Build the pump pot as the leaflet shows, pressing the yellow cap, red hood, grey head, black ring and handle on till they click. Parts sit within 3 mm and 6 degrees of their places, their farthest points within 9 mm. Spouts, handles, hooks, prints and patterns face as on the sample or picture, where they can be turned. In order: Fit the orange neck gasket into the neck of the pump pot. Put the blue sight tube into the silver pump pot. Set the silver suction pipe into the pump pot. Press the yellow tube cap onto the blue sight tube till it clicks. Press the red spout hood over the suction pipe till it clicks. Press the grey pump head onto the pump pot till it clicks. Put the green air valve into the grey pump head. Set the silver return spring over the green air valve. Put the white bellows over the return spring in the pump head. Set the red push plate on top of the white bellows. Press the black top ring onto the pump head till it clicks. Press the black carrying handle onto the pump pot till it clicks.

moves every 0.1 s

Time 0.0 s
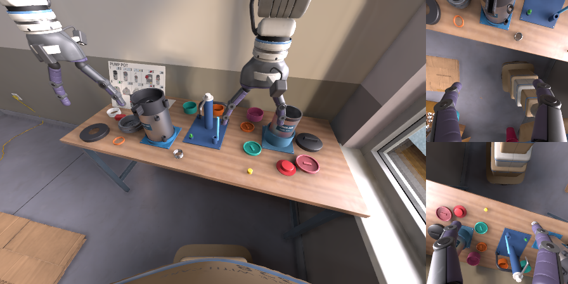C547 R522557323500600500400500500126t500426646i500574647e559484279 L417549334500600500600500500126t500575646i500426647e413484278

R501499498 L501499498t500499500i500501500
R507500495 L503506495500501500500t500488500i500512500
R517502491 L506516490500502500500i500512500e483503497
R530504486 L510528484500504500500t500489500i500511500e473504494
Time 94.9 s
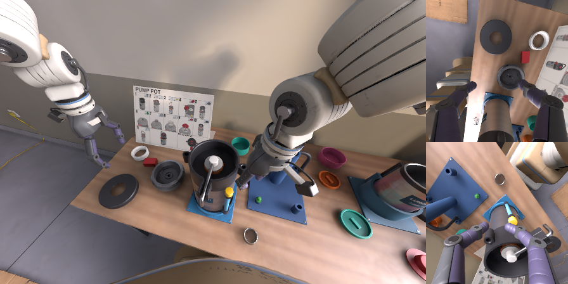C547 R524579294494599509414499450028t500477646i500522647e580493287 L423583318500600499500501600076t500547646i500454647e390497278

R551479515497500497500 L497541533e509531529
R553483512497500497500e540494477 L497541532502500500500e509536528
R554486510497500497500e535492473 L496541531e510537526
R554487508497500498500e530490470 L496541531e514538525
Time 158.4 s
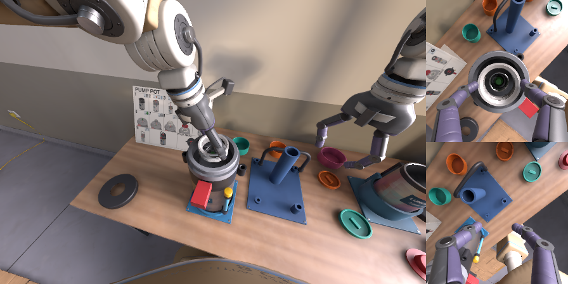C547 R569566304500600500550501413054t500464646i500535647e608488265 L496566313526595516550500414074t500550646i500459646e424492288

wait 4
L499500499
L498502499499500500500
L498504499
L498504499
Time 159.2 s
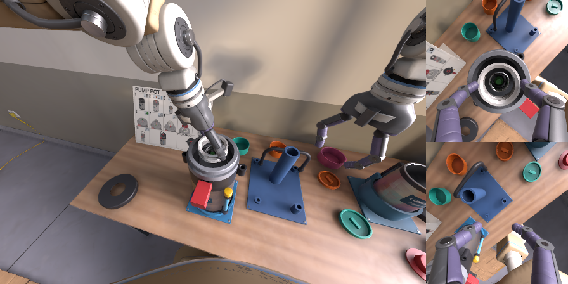C547 R569566304500600500550501413054t500464646i500535647e608488265 L496567313526595515550500414074t500550646i500459646e424493288

L499504498
L499504498
L499504499
L499504499
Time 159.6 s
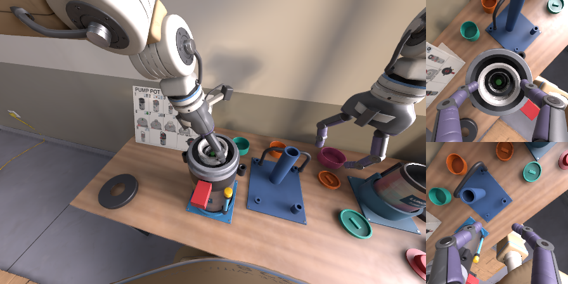C547 R569566304500600500550501413054t500464646i500535647e608488265 L495569313526595515550500414074t500550646i500459646e424494289

L499504499
L499504499
L499504499
L499504498
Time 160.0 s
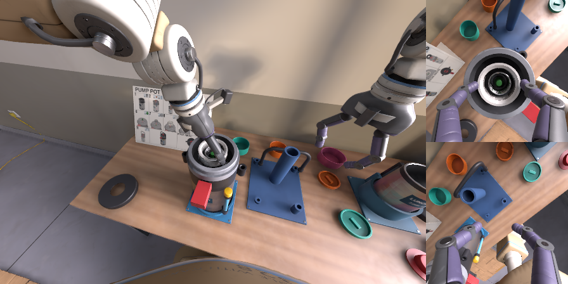C547 R569566304500600500550501413054t500464646i500535647e608488265 L496572313526595515550499414074t500550646i500459646e425495290

L498503498
hold
L499499499
hold
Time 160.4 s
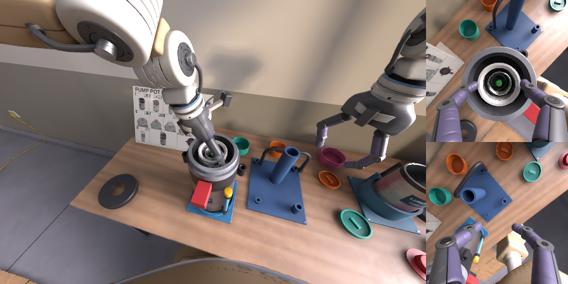C547 R569566304500600500550501413054t500464646i500535647e608488265 L496573313526595515550499414074t500550646i500459646e424496290

hold
L499498499t500497500i500504500
L498497499t500499500i500501500
L498496499t500502500i500498500
L499495499t500504500i500496500
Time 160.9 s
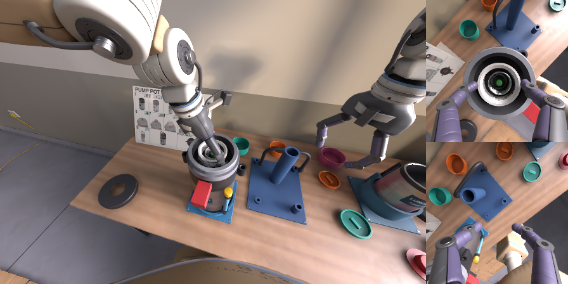C547 R569566304500600500550501413054t500464646i500535647e608488265 L495572313526595515550499414077t500551646i500457647e424496290

L499494499t500506500i500491500
L499493498t500503500
L499493498t500498500
L499494499i500496500
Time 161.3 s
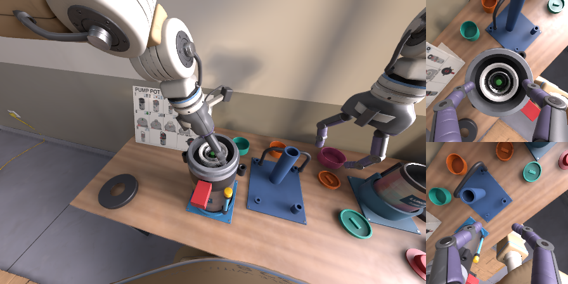C547 R569566304500600500550501413054t500464646i500535647e608488265 L495570313526595515550500414088t500554646i500450647e424495289

L499496499i500499500
hold
L499498499
hold
R500500499t500494500i500506500 L499497499
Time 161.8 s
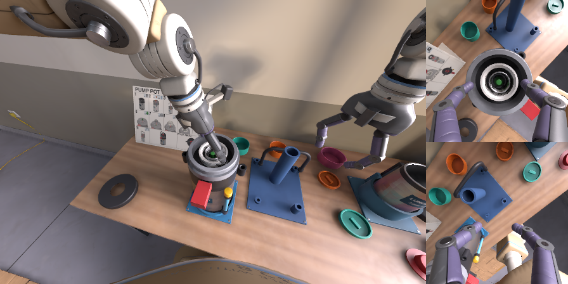C547 R569566304500600500550501413054t500464646i500535647e608488265 L495569313526595515550499414087t500552646i500449647e424494289

R505507500500501499500t500482500i500518500 L499489499
R512516501500502499500t500482500i500519500 L497480498
R519527502500503500500 L485476498499495502500
R524536503500504500500 L472476497498490503500
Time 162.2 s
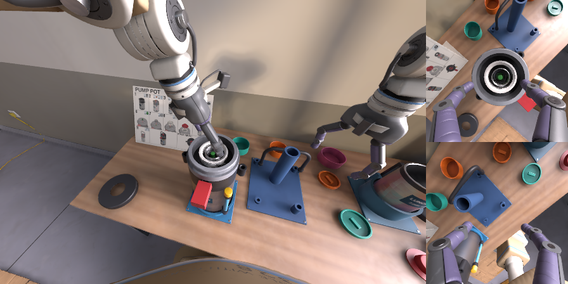C547 R574572305500600500548500412090t500446646i500553647e611492266 L493563313525596515552500415087t500552646i500449647e423491287

R527542503501505499500 L459483496497487504500
R527546502501506498500e516525506 L451492495497485505500e473491487
R525547501501507498500e514525506 L447499494496483506500e473490484
R523548500501508498500e515531508 L446502492495482505500e473493485
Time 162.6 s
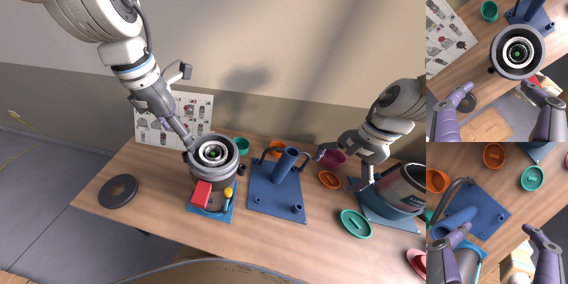C547 R587594306502600500539499408093t500445646i500555647e618503268 L472559311515598515571500430087t500552646i500449647e412487281

R521550498502508498500e515537508 L447503491494482505500e473494484
R520550496502509498500e515539506 L448505491494481505500e475496484
R523547490501509498500e517538498 L447505491494481505500e475499485
R528542484501510498500e520537488 L447506491494482504500e476499484
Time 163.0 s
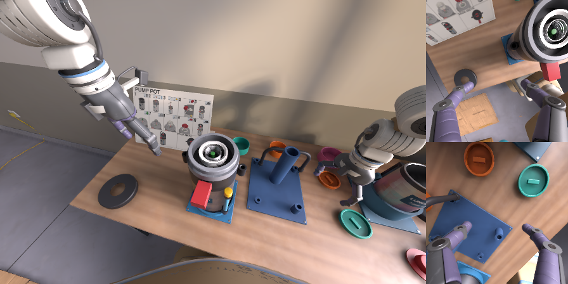C547 R596614304504600500527499404093t500445646i500555647e625518270 L451561307506599509587499451087t500552646i500449647e400485274

R534533477501510498500e523533476 L448506492494483504500e476501485
R538523472501510498500e524530465 L450506492494484503500e477504488
R541516468501510498500e523527456 L455506493495487503500
R543511466501510497500 L461505495496489502500
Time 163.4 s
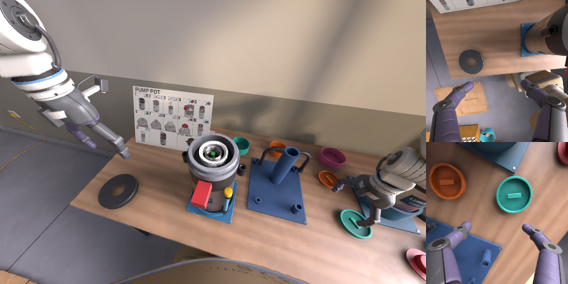C547 R613624292506600501512500401093t500445646i500555647e635531256 L431564305501600502596499470086t500552646i500449647e389487267

R541505466501510497500 L471503496497493502500
R541502466500510497500 L480502497498495501500
R542500466500511498500e506519454 L489501498
R542499465499511498500e502509457 Le499500502
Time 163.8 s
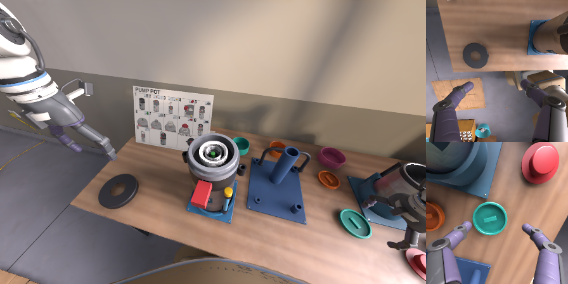C547 R628626281508600500500500400093t500445646i500555647e640541235 L424565304501600500597499476086t500552646i500449647e385489266

R542498465500511497500e500501460
R542498465499510497500e498495465
R541498466500509497500e496490470 Le501500501
R542500465500509497500e496485474 Le501501501
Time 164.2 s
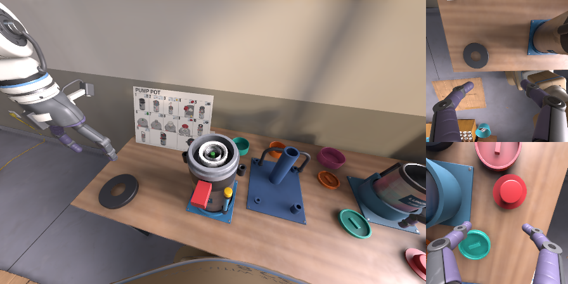C547 R648626265511599498483500401093t500445646i500555647e639540219 L424566304500600500597500476086t500552646i500449647e385489266

R537501468500508498500e496485481
R533502472500507498500e496486487
R522506481500505498500e498491495
R512508488499503499500
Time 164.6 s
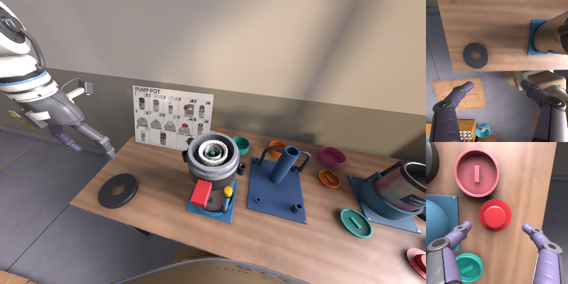C547 R660627255513599496475500403093t500445646i500555647e637533213 L424565304500600500597500476086t500552646i500449647e385489266

R505504496
R501502498
hold
hold
hold
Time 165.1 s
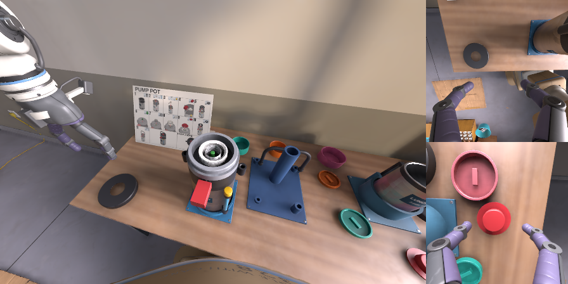C547 R661629254513599496474499403093t500445646i500555647e637533213 L424565304500600500597500476086t500552646i500449647e385489266

hold
hold
R498498500
hold
hold
R499498499
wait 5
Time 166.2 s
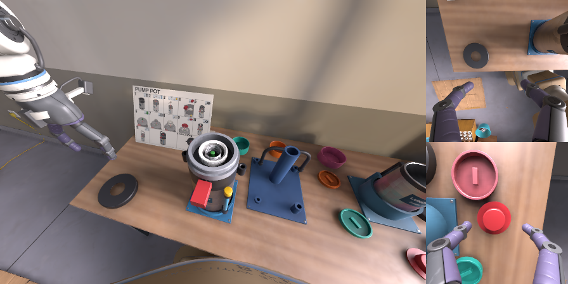C547 R661629254513599496474499403093t500445646i500555647e637533213 L424565304500600500597500476086t500552646i500449647e385489266

R500505502501500499500t500515500i500490500
R500513504t500516500i500488500
R500520503t500512500i500488500
R500521501t500503500i500488500
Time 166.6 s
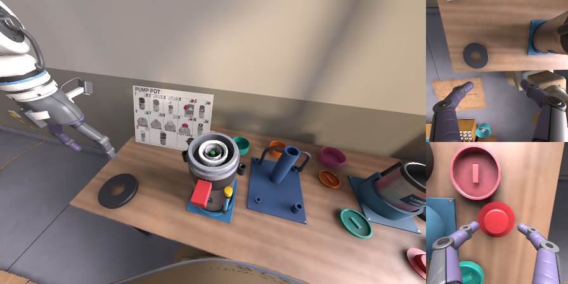C547 R661634256514599496474500403068t500460646i500544647e638535216 L424565304500600500597500476086t500552646i500449647e385489266

R500517500i500488500
R499511499t500502500i500488500
R499504499t500511500i500495500
Ri500495500
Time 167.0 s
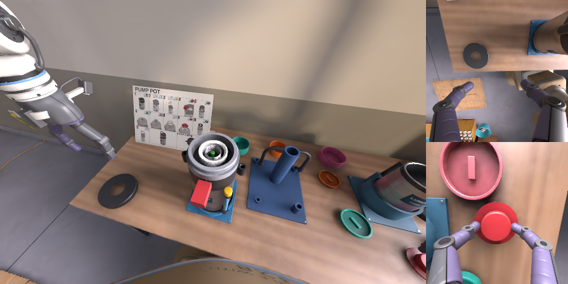C547 R662640256514599496474500403053t500463646i500532647e639536219 L424565304500600500597500476086t500552646i500449647e385489266

Rt500503500i500494499
Rt500504498i500484496
R499499499t500509497i500476493
Rt500512497i500479494
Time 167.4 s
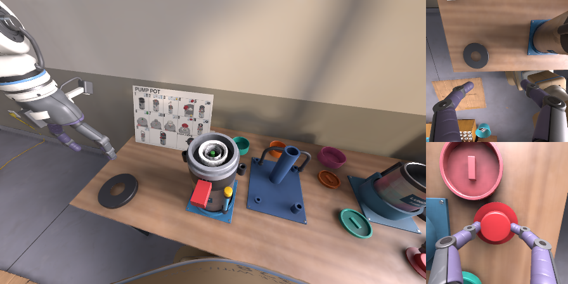C547 R662640256514599497474500403049t500464646i500529646e639536219 L424565304500600500597500476086t500552646i500449647e385489266

Rt500515497i500481495
hold
hold
R499487499
R496477500
